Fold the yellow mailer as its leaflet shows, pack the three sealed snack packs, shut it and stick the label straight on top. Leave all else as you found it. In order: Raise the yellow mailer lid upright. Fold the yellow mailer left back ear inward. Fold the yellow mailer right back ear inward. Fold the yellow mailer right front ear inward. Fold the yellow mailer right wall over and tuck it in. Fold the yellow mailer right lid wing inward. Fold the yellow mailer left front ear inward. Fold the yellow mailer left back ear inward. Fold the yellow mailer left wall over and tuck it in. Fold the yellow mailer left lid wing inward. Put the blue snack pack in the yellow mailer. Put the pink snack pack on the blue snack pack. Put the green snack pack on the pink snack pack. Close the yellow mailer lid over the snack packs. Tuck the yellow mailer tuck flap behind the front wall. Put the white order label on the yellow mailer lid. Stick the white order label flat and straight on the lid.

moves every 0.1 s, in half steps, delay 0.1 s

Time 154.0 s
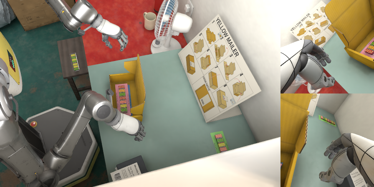C563 R505732325500600500596501471046t514520634i525582635m506582636r489582631e422721278 L483725429514599497403514519039t514477634i525421635m507421635r489421631e385681495

R611498469499518499500e583490519
R611500472499518499500e583486519
R609500473500518497500e583482519
R609498473500516497500
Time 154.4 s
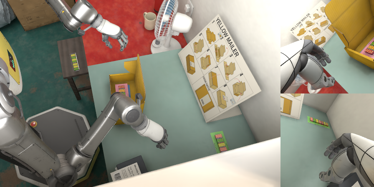C563 R529733319499600500591501458046t514520634i525582635m506582636r489582631e439719282 L483725429514599497403514519039t514477634i525421635m507421635r489421631e385681495

R611498472500516497500
R611502477500508497500
R607508485498494496500
R602512493500478494500
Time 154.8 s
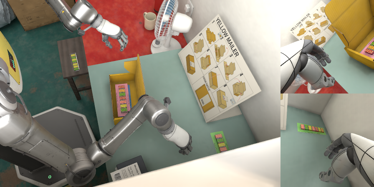C563 R552734314499600500588501452046t514520634i525582635m506582636r489582631e456714286 L483725429514599497403514519039t514477634i525421635m507421635r489421631e384681495

R599516499500466494500e556462484
R598518501500462494500e556458484
R599520499501462493500
R599520502501462493500
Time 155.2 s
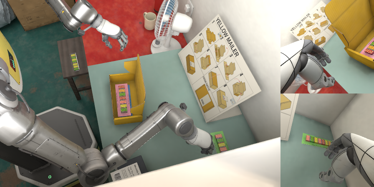C563 R574738314501600499597499474046t514520634i525582635m506582636r489582631e468706284 L483725429514599497403514519039t514477634i525421635m507421635r489421631e384681495

R599518502501460493500
R598518503501460493500
R596518502501462493500
R582512500501468493500
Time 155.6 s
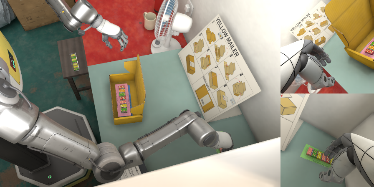C563 R595743316503600500600497504046t514520634i525582635m506582636r489582631e482695287 L483725429514599497403514519039t514477634i525421635m507421635r489421631e384681495

R559506498501476493500
R534502499500486494500
R513498498
hold
